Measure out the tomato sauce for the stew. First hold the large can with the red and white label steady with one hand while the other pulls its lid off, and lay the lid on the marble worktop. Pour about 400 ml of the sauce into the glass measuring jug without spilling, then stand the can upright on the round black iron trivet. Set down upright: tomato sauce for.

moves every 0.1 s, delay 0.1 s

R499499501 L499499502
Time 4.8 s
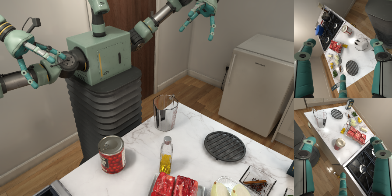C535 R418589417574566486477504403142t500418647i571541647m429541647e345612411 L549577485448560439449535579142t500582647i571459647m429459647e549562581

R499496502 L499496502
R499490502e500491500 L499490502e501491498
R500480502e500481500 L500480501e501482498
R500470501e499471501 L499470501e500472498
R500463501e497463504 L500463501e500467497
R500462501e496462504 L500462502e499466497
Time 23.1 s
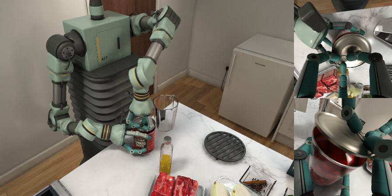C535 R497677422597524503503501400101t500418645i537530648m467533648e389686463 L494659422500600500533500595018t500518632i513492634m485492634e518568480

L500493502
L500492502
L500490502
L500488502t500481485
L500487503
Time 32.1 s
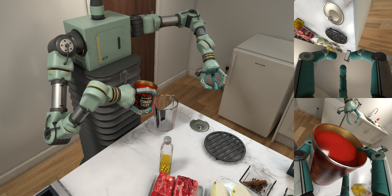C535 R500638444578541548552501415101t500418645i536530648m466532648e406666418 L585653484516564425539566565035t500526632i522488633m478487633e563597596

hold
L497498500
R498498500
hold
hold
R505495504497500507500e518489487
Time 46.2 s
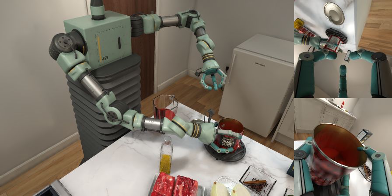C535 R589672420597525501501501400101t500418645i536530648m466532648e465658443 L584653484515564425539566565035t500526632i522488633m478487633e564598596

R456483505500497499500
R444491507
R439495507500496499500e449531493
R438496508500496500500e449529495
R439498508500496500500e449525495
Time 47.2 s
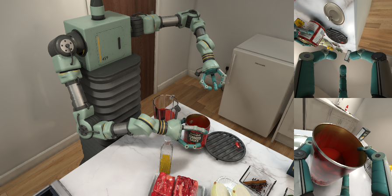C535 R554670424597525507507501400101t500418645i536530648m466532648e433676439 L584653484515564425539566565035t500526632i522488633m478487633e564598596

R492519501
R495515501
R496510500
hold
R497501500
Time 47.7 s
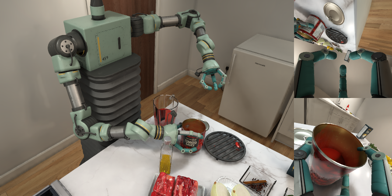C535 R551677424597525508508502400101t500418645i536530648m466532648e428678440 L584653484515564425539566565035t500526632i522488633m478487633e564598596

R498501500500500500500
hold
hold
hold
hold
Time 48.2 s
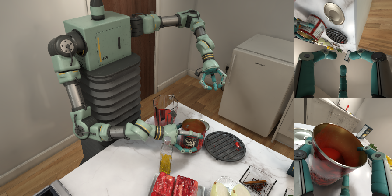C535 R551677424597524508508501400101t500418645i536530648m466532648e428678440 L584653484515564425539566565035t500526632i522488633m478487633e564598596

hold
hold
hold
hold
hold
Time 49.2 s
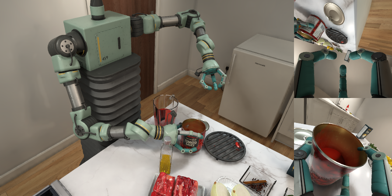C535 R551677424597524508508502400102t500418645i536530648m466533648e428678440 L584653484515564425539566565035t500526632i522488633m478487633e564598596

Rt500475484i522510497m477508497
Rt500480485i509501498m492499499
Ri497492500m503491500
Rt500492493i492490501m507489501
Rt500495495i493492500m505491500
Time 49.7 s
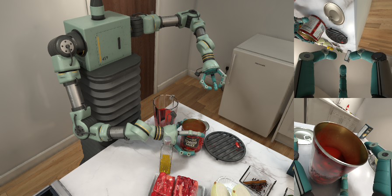C535 R551677424597525508508501400142t500387626i552534647m449535647e428678440 L584653484515564425539566565035t500526632i522488633m478487633e564598596

Rt500497497i495495500m506489499
Ri496496500m508487499
Ri499499500m509487498
Rt500501501m507491499
Rm504498501
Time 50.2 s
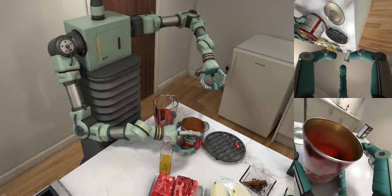C535 R551677424597525508508501400129t500383622i546527647m457521646e428678440 L584653484515564425539566565035t500526632i522488633m478487633e564598596

Rm498507502
Rm494514502
Rt500499499m493510501
Rm496502499
Rm499497499
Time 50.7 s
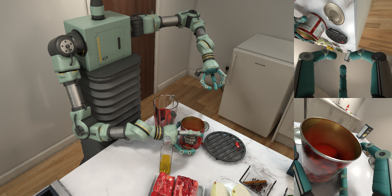C535 R551677424597525508508501400134t500383623i546527647m454531648e428678440 L584653484515564425539566565035t500526632i522488633m478487633e564598596

Rt500501501
Rt500501501
R498496500m500499500
R496490500
R494479499500499499500
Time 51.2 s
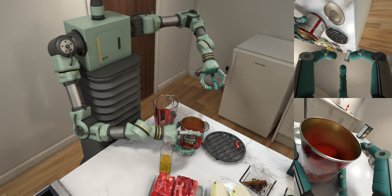C535 R551677424597525508508502400134t500384623i546527647m453528647e428678440 L584653484515564425539566565035t500526632i522488633m478487633e564598596

R491464499500498499500e501494489
R488449498501497499500t500499499e501490483
R485437498501497499500
R481431499501496499500
R474430502501495498500
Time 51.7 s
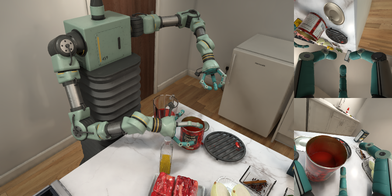C535 R548662424597524511510502401134t500383622i546527647m453527647e428676436 L584653484515564425539566565035t500526632i522488633m478487633e564598596

R464438509502494498500t500501501e487486473
R452453517503492497500e473494481
R442471526503491497500e460503492
R435489532503490496500e448509501
R434504536503489496500t500499499e441513511
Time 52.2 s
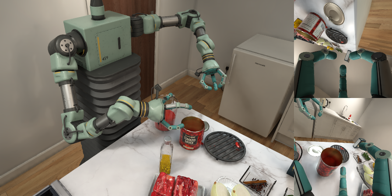C535 R533643428596521519519504402134t500384623i546527647m453527647e421671427 L584653484515564425539566565035t500526632i522488633m478487633e564598596

R438519536503490497500e437515520
R447533535503490497500e440516527
R458545532502492497500e445515533
R469554529502493498500t500501501e454514534
R478556525502495498500
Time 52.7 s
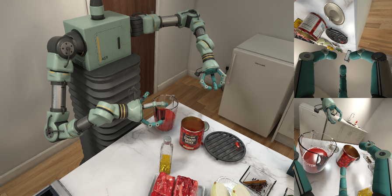C535 R512652441594516532531507405134t500383622i546527647m453527647e399677434 L584653484515564425539566565035t500526632i522488633m478487633e564598596

R484552520501496499500
R489541515501497499500
R492528510t500499499
hold
hold
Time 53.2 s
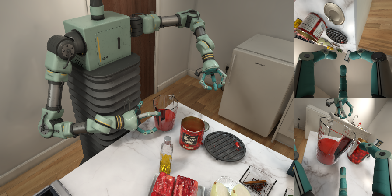C535 R507669448592514536535507407134t500383623i546527647m453527647e387680444 L584653484515564425539566565035t500526632i522488633m478487633e564598596

hold
Rt500501501
R499499500
hold
hold
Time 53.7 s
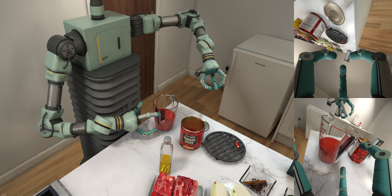C535 R507670448592514536535508407134t500384623i546527647m453527647e386680444 L584653484515564425539566565035t500526632i522488633m478487633e564598596

Rt500499499
hold
hold
R502500500
R506501502t500501501
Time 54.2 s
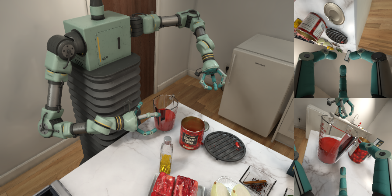C535 R507670448592514536535508407134t500383622i546527647m453527647e387680444 L584653484515564425539566565035t500526632i522488633m478487633e564598596

R514504504
R521507507
R527509509
R531510511t500499499
R531509511e532507509
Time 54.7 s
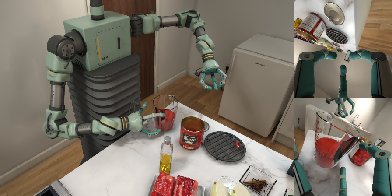C535 R514673450592514536535508407134t500384623i546527647m453527647e392682445 L584653484516564425539566565035t500526632i522488633m478487633e564598596

R529507511e531507510
R524505510
R519503509t500501501
R513502507
R508500505
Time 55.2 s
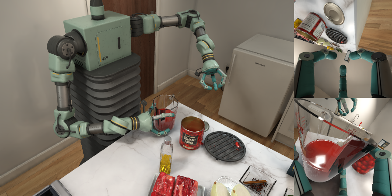C535 R524676454592514536535508407134t500383623i546527647m453527647e402684449 L584653484515564425539566565035t500526632i522488633m478487633e564598596

R504499503
Rt500499499
hold
hold
Rt500517515i491494500m508495500
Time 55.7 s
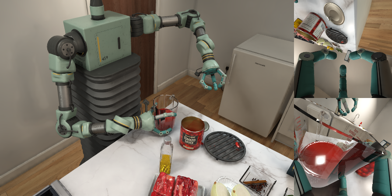C535 R526676455592514536536508407134t500383622i546527647m453527647e404684449 L584653484515564425539566565035t500526632i522488633m478487633e564598596

Rt500534524i485491500m516491500
hold
Rt500534517i483489498m518486497
Rt500530514i482484497m518482497
Rt500527512i483481497
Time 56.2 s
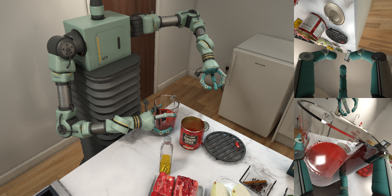C535 R526676456592514537536508407114t500404640i540529648m459530648e404684449 L584653484516564425539566565035t500526632i522488633m478487633e564598596

Rt500525511m516479497
hold
Ri484479496m514479497
Rm513479497
hold
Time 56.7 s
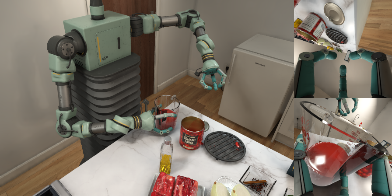C535 R526676456592514537536507407114t500404640i540529648m460531648e405684449 L584653484515564425539566565035t500526632i522488633m478487633e564598595

hold
R500497498
R499494498
R499489498
R499484498
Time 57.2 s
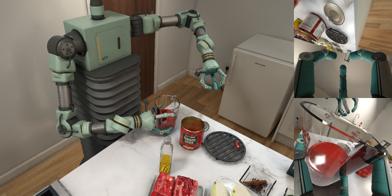C535 R526675455592514536536507407114t500404640i539530648m460531648e405684449 L584653484515564425539566565035t500526632i522488633m478487633e564598595

R499480499
R498479501
R498483501
hold
R498492500502500500500
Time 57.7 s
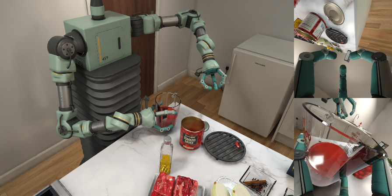C535 R526670455592515536535507407114t500404640i537531648m458531648e405684448 L584653484515564425539566565035t500526632i522488633m478487633e564598596

hold
hold
hold
hold
hold
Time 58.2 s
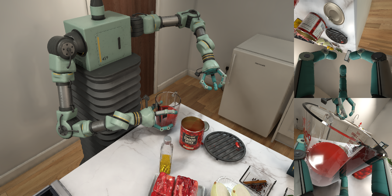C535 R526670455592514536535508407114t500405640i537531648m458531648e406684447 L584653484515564425539566565035t500526632i522488633m478487633e564598596

hold
R498497501
hold
hold
R497495497502500501500
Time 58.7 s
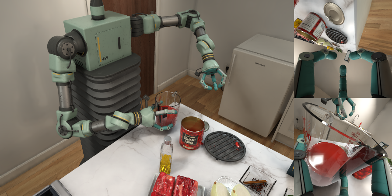C535 R526670455592514536535508407114t500405640i537531648m458531648e406684447 L584653484515564425539566565035t500526632i522488633m478487633e564598596

R497493493502500504500
R496489485503501508500
R495485478504501512500
R494481471506501516500
R493478467507501519500e516478457
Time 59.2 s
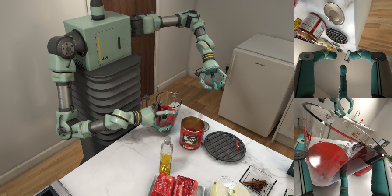C535 R525668452591519536534511407114t500405640i537531648m458531648e407682444 L584653484515564425539566565035t500526632i522488633m478487633e564598596

R493477464507502521500
R494477465508502522500
R496477468508502522500
R498477472508501522500
R501477480508501522500
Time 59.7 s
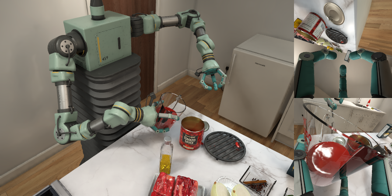C535 R524662440584539537528527408114t500405640i537531648m458531648e413673427 L584653484515564425539566565035t500526632i522488633m478487633e564598596

R503478486508501522500
R505479491508501522500
R506482494507500521500
R506484496507500519500
R505487497506500517500
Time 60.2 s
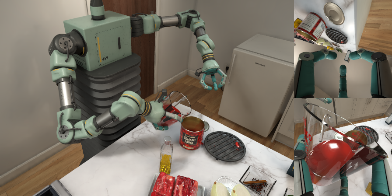C535 R526655434569560541517542411114t500405641i537532648m458531648e424658413 L584653484515564425539566565035t500526632i522488633m478487633e564598596

R504489498505500513500
R502492499504500509500
R500494499503500505500e512493499
hold
hold
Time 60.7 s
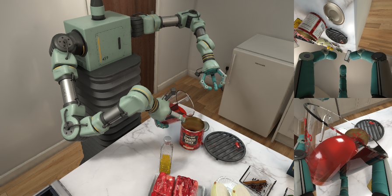C535 R528654434560567544510548413114t500406641i537532648m458531648e431650409 L584653484515564425539566565035t500526632i522488633m478487633e563598596

hold
hold
hold
hold
hold
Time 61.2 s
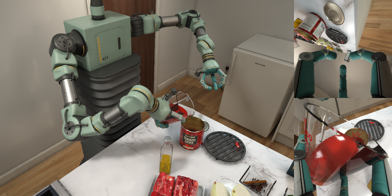C535 R528653433560567544510548413114t500406641i537532648m458531648e432650409 L584653484515564425539566565035t500526632i522488633m478487633e563598596

hold
hold
hold
hold
R500494501501499505500
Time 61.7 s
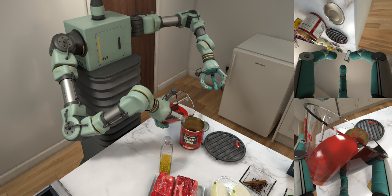C535 R528653433560567544510548413114t500406641i537532648m458531648e432650409 L584653484515564425539566565035t500526632i522488633m478487633e563598596

R502493502502498510500
R504491502503497515500
R504491500505498518500
R503492499506499519500
R501493498507500518500
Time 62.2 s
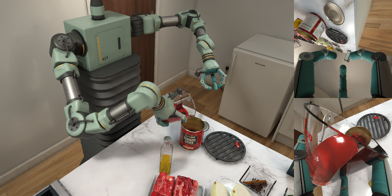C535 R529653434548574547505551414114t500406641i537532648m458531648e437644407 L584653484515564425539566565035t500526632i522488633m478487633e563598596

R500494499506500516500
R499494499506500514500
R499494499505500511500
R499494499504500509500
R499494499503500506500
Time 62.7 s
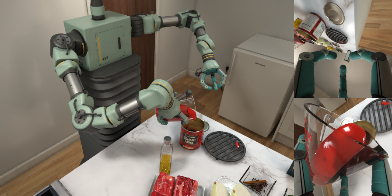C535 R529652434534579551495556417114t500406641i537532648m459532648e445635406 L584653484515564425539566565035t500526632i522488633m478487633e563598596

hold
hold
hold
hold
hold
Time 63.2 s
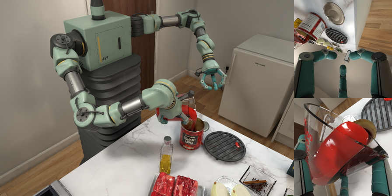C535 R530652434530580553492557418114t500406641i537532648m459532648e447633405 L584653484515564425539566565035t500526632i522488633m478487633e563598596

R497497500500500497500
R497497501499500494500
R495498501497500488500
R494499501495500482500
R492500502493500478500e474533506
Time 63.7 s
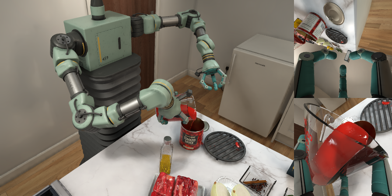C535 R530652434535579551496556417114t500406641i537532648m459532648e445635405 L584653484515564425539566565035t500526632i522488633m478487633e563598596

R491501502493500476500
R490502503493500475500
R489503503493500475500
R488506504493500474500
R487508506493500474500
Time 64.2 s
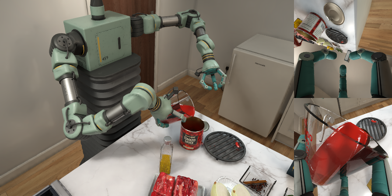C535 R528654434558569544512546412114t500406641i537532648m459532648e434648408 L584653484515564425539566565035t500526632i522488633m478487633e563598596

R488511510493500474500
R489512514493500474500
R492515520494499475500e469546540
R494516524494499475500
R496518527495499474500
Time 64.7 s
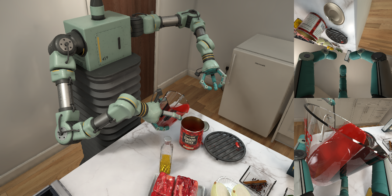C535 R525658437577551539524533409114t500406641i537532648m459532648e419664418 L584653484515564425539566565035t500526632i522488633m478487633e564598596

R497518528495499474500
R497520528495499474500
R497521528495500475500
R496523525496500479500
R497524521497501484500
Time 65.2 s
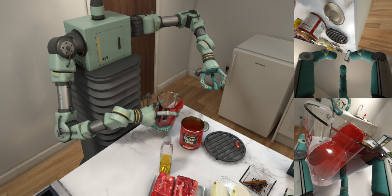C535 R525666449590524537534514407114t500406641i537532648m459532648e409679437 L584653484515564425539566565035t500526632i522488633m478487633e564598596

R497522515498501490500
R498519511
R498514506
R498509504501500499500
hold
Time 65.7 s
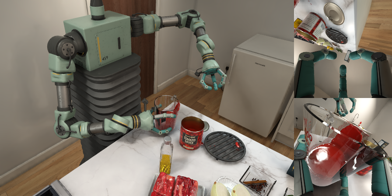C535 R525674453592515536535508407114t500406641i537532648m458532648e403684447 L584653484515564425539566565035t500526632i522488633m478487633e564598596

hold
hold
hold
hold
hold
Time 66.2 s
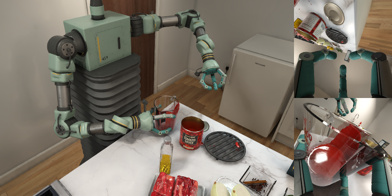C535 R524675454592514536535508407114t500406641i537532648m459532648e403684448 L584653484515564425539566565035t500526632i522488633m478487633e564598596

hold
hold
hold
hold
hold
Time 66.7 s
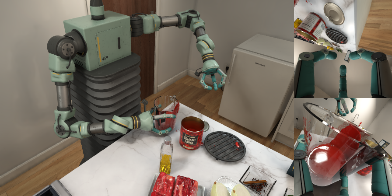C535 R524675454592514536535508407114t500405641i537531648m459531648e403684448 L584653484515564425539566565035t500526632i522488633m478487633e564598596

hold
hold
hold
hold
hold
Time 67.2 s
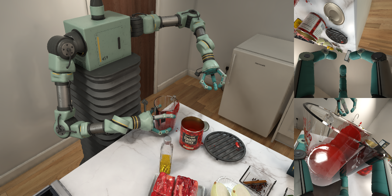C535 R524675454592514536535508407114t500405641i537531648m459531648e403684448 L584653484515564425539566565035t500526632i522488633m478487633e564598595

hold
hold
hold
Rt500493496i507504500m498501500
Rt500479484i511506500m496502500
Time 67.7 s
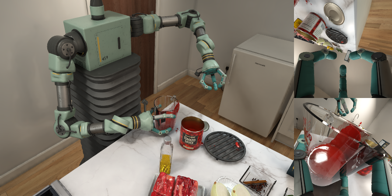C535 R524675454592514536535508407114t500405640i537532648m459531648e403684448 L584653484515564425539566565035t500526632i522488633m478487633e564598595

Rt500480484i515508499m495502500
Ri507504499m494501500
R499501501499500500500t500497496i499496499m498498499
R499501501i497492499m499496499
Rt500502501i498492499m500495499
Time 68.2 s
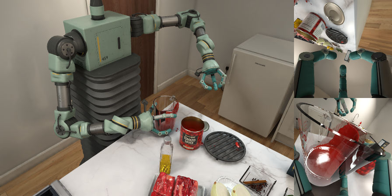C535 R524675454592514536535508407138t500385624i547535648m454532648e403684448 L584653484515564425539566565035t500526632i522488633m478487633e564598596

Rt500502502m500495499
Rt500502501m499493499
Ri500499500m498492498
Rm498491498
Rm498492499
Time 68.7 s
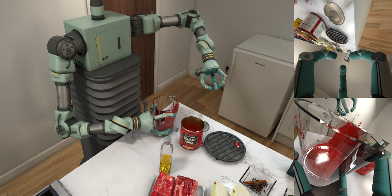C535 R525675454592514536535507407131t500388626i547529647m454527646e403684448 L584653484515564425539566565035t500526632i522488633m478487633e564598596

Rm498494500
Rm498497502
Rm499501503
Rm500505503
Rm502508502
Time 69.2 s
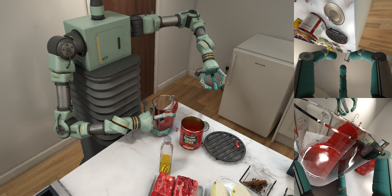C535 R524676454592514536535507407131t500388626i546529647m452525648e403684448 L584653484516564425539566565035t500526632i522488633m478487633e564598596

Rm502504500
Ri500499500m501499498
Rm500497498
hold
Rt500501500i500499500m499499499
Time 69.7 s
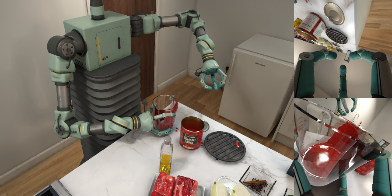C535 R524676454592514536535507407131t500388626i547528647m454528647e403684448 L584653484515564425539566565035t500526632i522488633m478487633e564598596

hold
hold
hold
hold
hold
